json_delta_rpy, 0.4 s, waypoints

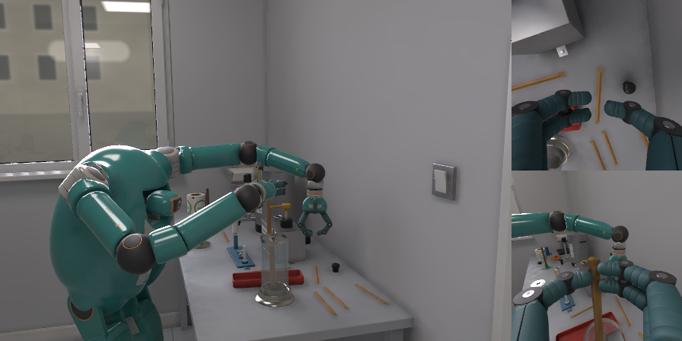R 493 30 370, -1 100 -3, 100 1 1, 5, tips 0 -13 129, 12 9 131, -12 9 131. L 584 331 132, -1 0 -100, 98 19 -1, 14, tips 0 17 130, 12 -14 130, -12 -14 131. Base. Camera 840 -1266 614, -28 95 -15, 96 29 -2

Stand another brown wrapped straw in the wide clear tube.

{"right": {"position": {"x": 10.5, "y": -4.9, "z": -0.5}, "rotation": {"roll": 2.4, "pitch": 0.4, "yaw": -0.7}, "grip": 0.00, "thumb": {"thumb_x": 0.0, "thumb_y": 4.1, "thumb_z": -2.4}, "index": {"index_x": 0.0, "index_y": -3.8, "index_z": -1.9}, "middle": {"middle_x": 0.0, "middle_y": -3.8, "middle_z": -1.9}}, "left": {"position": {"x": 1.4, "y": 2.2, "z": -96.5}, "rotation": {"roll": 0.0, "pitch": -0.1, "yaw": -0.1}, "thumb": {"thumb_x": 0.0, "thumb_y": -0.7, "thumb_z": -0.1}, "index": {"index_x": 0.0, "index_y": -0.6, "index_z": 0.1}, "middle": {"middle_x": 0.0, "middle_y": -0.6, "middle_z": 0.1}}}
